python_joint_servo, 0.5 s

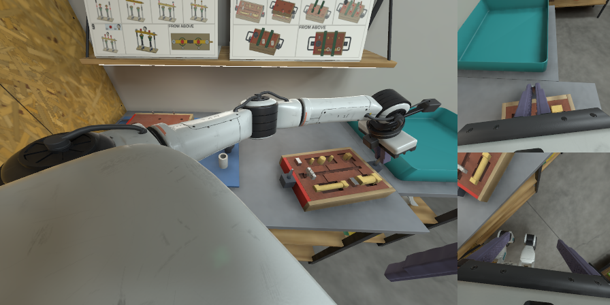R joints 104 41 -85 122 -73 97 -98, 346 -138 167, 0 0 -100, 0 -100 0, 128. L joints 80 8 -73 46 -114 56 10, 748 23 85, 54 -29 -79, -47 -88 0, 11. Torso joints 297. Base. Head 52 46. Camera 119 64 467, 43 55 -71, 79 -61 0
right.servo_j([1.823, 0.721, -1.475, 2.132, -1.269, 1.686, -1.704])
right.gripper.move(0.128)
left.servo_j([1.398, 0.131, -1.281, 0.810, -1.989, 0.984, 0.181])
left.gripper.move(0.011)
torso.move(0.297)
base.move(0.000, 0.000, 0.000)
head.move(0.914, 0.795)

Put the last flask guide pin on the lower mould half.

left.servo_j([1.382, 0.126, -1.287, 0.798, -1.993, 0.965, 0.176])
left.gripper.move(0.000)
